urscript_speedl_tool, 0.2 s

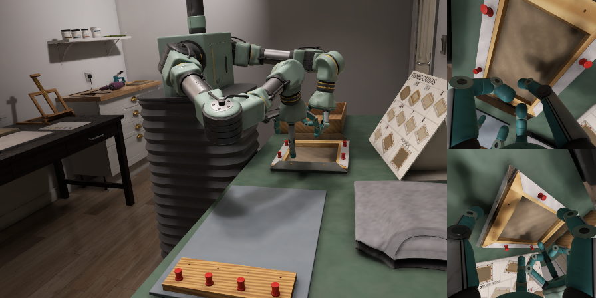R 207 330 1140, 15 90 40, 28 -43 86, 132, tips 0 -77 147, 63 36 147, -63 36 147. L 299 350 1241, -20 98 1, 80 16 58, 9, tips 0 0 146, 17 -9 108, -16 -9 109. Base. Camera 441, -2 29 96, 100 8 0

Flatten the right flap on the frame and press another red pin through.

speedl(in_tool([0.046, -0.223, -0.096, 0.16, 0.02, -0.02]), a=5) # right
rq_move(49) # right
set_thumb([0.000, 0.038, 0.001]) # right
set_index([-0.022, -0.013, 0.004]) # right
set_middle([0.028, -0.010, 0.004]) # right
speedl(in_tool([-0.143, -0.143, -0.006, 0.00, 0.30, 0.64]), a=5) # left
rq_move(237) # left
set_thumb([0.000, 0.000, 0.000]) # left
set_index([0.000, 0.000, 0.000]) # left
set_middle([0.000, 0.000, 0.000]) # left
set_base([0.000, 0.000, 0.00])
